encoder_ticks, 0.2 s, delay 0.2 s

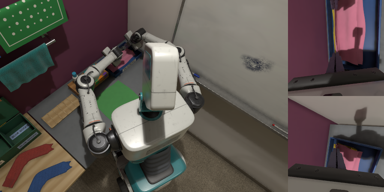R joints 93 21 -106 44 -78 48 -93, 765 -191 790, 52 20 -83, -75 -36 -56, 2. L joints 93 -4 -103 54 -115 69 3, 686 -11 792, 58 10 -81, -71 -43 -56, 2. Torso joints 207. Base. Camera -209 239 1799, 44 -30 -85, -46 -89 8
3109,2290,842,2553,1163,2591,992,2,3106,2006,880,2664,740,2836,2087,2,207,0,0,2048

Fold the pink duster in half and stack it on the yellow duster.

3102,2283,845,2539,1164,2583,986,0,3102,1998,875,2649,737,2834,2080,2,207,0,0,2048
